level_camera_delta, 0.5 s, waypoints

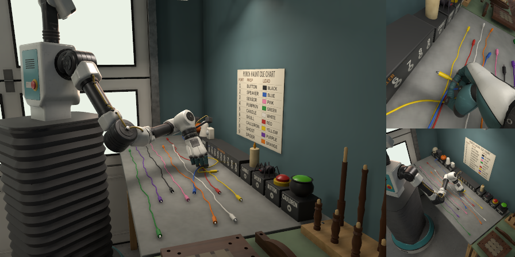R 42 403 1196, 19 96 21, 28 15 -95, 0, tips 18 39 106, 20 51 106, 7 45 63, -10 43 56, -22 42 51. Base. Camera 419, 0 19 98, 100 2 0

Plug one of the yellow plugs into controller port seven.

R462510497500499500500t501509495i501495498m500500500r500500500l500500500 B500500500
